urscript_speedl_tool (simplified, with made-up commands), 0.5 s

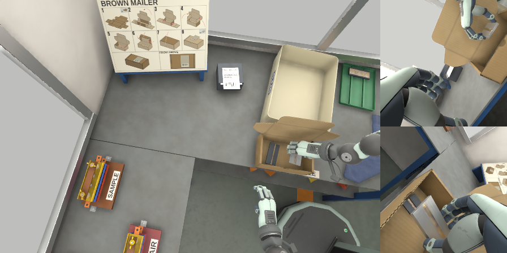R 424 899 200, 2 99 13, -95 -2 31, 40, tips 13 14 104, 18 66 105, 4 67 105, -10 63 102. L 234 826 24, -17 88 45, -18 42 -89, 56, tips 12 -5 104, 18 -74 105, 3 -73 105, -10 -74 102. Base. Camera 1827, 0 94 33, 100 0 0

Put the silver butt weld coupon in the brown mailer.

right: speedl(in_tool([0.003, -0.018, 0.126, 0.02, -0.03, -0.06]), a=5)
right: rq_move(176)
right: set_thumb([0.000, 0.000, 0.000])
right: set_index([0.000, 0.000, 0.000])
right: set_middle([0.000, 0.000, 0.000])
right: set_ring([0.000, 0.000, 0.000])
left: speedl(in_tool([0.001, -0.001, 0.000, 0.00, 0.00, 0.00]), a=5)
left: rq_move(78)
left: set_thumb([0.000, 0.000, 0.000])
left: set_index([0.000, 0.000, 0.000])
left: set_middle([0.000, 0.000, 0.000])
left: set_ring([0.000, 0.000, 0.000])
set_base([0.000, 0.000, 0.000])
